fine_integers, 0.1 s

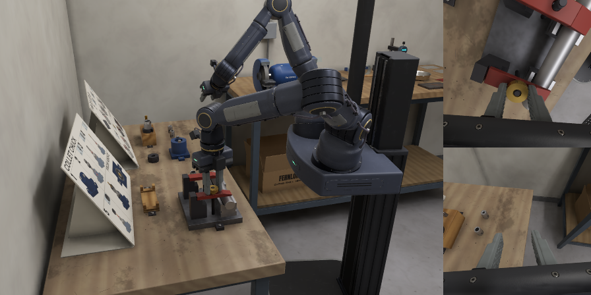R 473 -359 1046, 31 -66 -68, -91 -42 0, 42. L 475 285 962, 0 0 -100, -86 -50 0, 30. Base. Camera 510 1313 1542, -5 -91 -40, -100 6 0
47318,-35904,104604,21448,-13614,9360,4195,47547,28531,96153,-27212,15669,52,3035,0,0,0

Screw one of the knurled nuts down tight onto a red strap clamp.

47306,-35928,104601,21448,-13616,9363,4195,47552,28388,96094,-22810,21578,47,0,2,-5,-5
